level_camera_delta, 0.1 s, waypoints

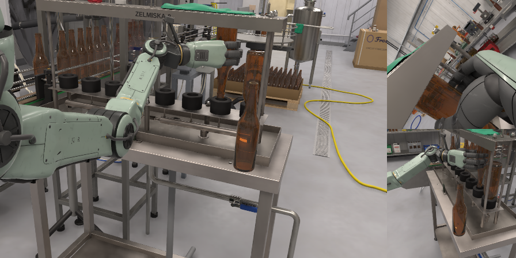R 113 164 1185, 47 0 88, 88 0 -47, 60, tips 19 13 149, 27 92 150, 5 93 150, -16 92 145. Camera 498, 2 36 93, 100 -6 0

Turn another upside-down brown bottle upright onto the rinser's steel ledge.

R499499500500499500486t501522498i500488498m501492499r500498500
